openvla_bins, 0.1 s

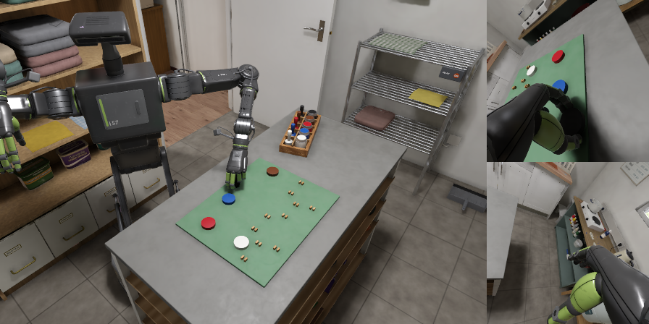R -595 -21 878, 0 78 62, 34 59 -74, 96, tips 15 -12 123, 21 106 124, 4 106 125, -13 107 122, -28 104 102. L -39 78 1329, 1 79 62, 24 -60 76, 47, tips 15 -14 125, 24 -76 126, 6 -76 126, -10 -40 66, -21 -39 60. Base. Camera 908, 0 -78 -62

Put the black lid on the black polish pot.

128 128 128 128 128 128 255 128 128 128 128 128 128 128 128 128 128 128 128 128 128 128 128 128 128 128 128 128 105 128 121 127 127 127 127 127 132 127 128 128 128 128 128 128 128 128 128
